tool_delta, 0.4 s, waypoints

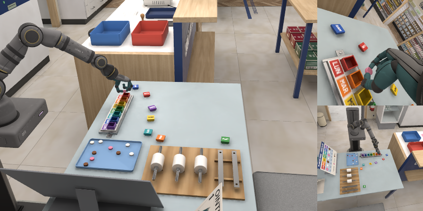R -205 774 1434, 0 100 -1, 95 0 30, 6, tips 14 25 90, 15 51 92, 5 38 53. Base. Camera 1682, -3 51 86, 100 5 0

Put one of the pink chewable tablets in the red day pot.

R541512519500501492494t500505498i501494497m500500500 B500500500
